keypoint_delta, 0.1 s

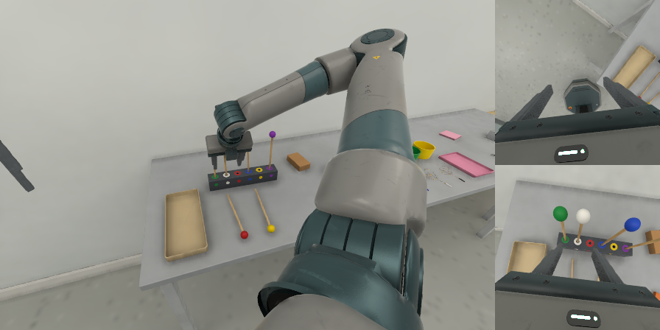R -71 438 589, -13 86 49, 97 0 25, 73. L -447 260 229, 0 100 0, 56 0 83, 128. Camera 581, 0 60 80, 100 0 0

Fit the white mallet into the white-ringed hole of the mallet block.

R507438468484502496521500505 L500500500
